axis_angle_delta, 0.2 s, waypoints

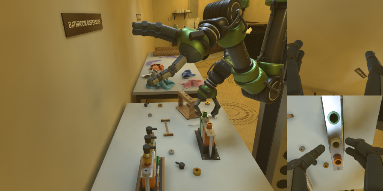R 266 49 180, -3 0 -100, -100 1 3, 42, tips 0 -30 145, 12 29 146, -12 29 146. L 512 496 571, 96 28 -8, -25 64 -73, 126, tips 0 75 145, 12 -74 147, -12 -74 147. Base. Camera 467 962 653, 11 -92 -37, -99 -9 -7

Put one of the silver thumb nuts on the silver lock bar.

right position: 6.8 -6.5 2.6; rotation: -0.07 -0.09 -0.99 8.1; gripper: 4.1; thumb: 0.0 0.0 0.1; index: 0.0 0.0 0.1; middle: 0.0 0.0 0.1
left position: 0.0 0.0 0.0; rotation: 0.51 0.86 0.07 0.1
base: 0.0 0.0 0.0
